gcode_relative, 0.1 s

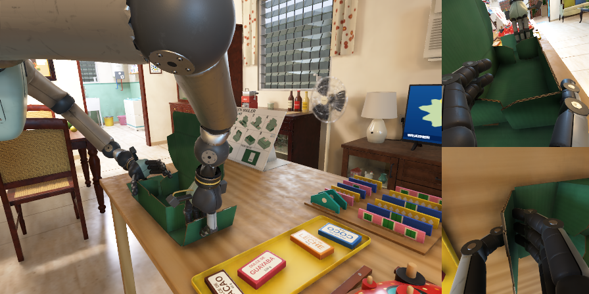R 436 -236 46, -1 28 -96, -1 96 28, 0, tips 0 -12 144, 23 3 146, 0 3 146, -23 3 147. L 438 87 82, 12 -99 -11, -94 -8 -32, 103, tips 0 80 143, 23 -42 147, 0 -41 146, -23 -57 145. Base. Camera 151 -751 411, 55 80 -25, 82 -58 -4

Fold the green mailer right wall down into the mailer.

T1 G91 G1 X-0.5 Y3.0 Z5.1 A-2.0 B0.4 C0.1 S0.1
T2 G91 G1 X0.0 Y0.0 Z0.0 A0.0 B0.0 C0.0 S99.7
